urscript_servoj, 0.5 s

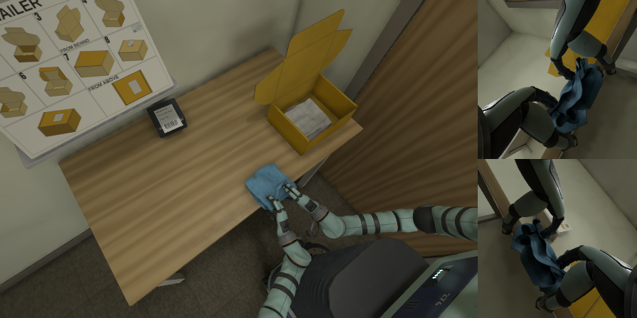R joints 15 16 -58 84 -77 -59 114, 457 -28 -1, 86 1 -51, 48 31 82, 62, tips 13 1 104, 18 74 105, 4 78 105. L joints 24 27 -72 88 -59 -75 122, 456 68 -1, 86 1 -51, -49 31 -82, 58, tips 13 -5 104, 18 -73 106, 3 -79 105. Torso joints 267. Base. Camera 351 315 897, 33 -27 -91, -58 -81 3
servoj([0.2687, 0.2841, -1.0162, 1.4628, -1.3458, -1.0364, 1.9981]) # right
rq_move(58) # right
set_thumb([0.013, 0.001, 0.104]) # right
set_index([0.018, 0.074, 0.105]) # right
set_middle([0.004, 0.078, 0.105]) # right
servoj([0.4253, 0.4761, -1.2548, 1.5406, -1.0329, -1.3074, 2.1230]) # left
rq_move(71) # left
set_thumb([0.013, -0.005, 0.104]) # left
set_index([0.018, -0.073, 0.106]) # left
set_middle([0.003, -0.079, 0.105]) # left
set_torso([0.267])
set_base([0.000, 0.000, 0.0000])

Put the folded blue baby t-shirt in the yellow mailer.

servoj([0.2668, 0.2882, -1.0105, 1.4871, -1.3324, -1.0285, 1.9708]) # right
rq_move(113) # right
set_thumb([0.013, 0.011, 0.104]) # right
set_index([0.018, 0.065, 0.105]) # right
set_middle([0.004, 0.069, 0.105]) # right
servoj([0.4269, 0.4851, -1.2485, 1.5654, -1.0218, -1.3035, 2.1021]) # left
rq_move(121) # left
set_thumb([0.013, -0.013, 0.104]) # left
set_index([0.018, -0.065, 0.105]) # left
set_middle([0.004, -0.069, 0.105]) # left
set_base([0.000, 0.000, 0.0004])
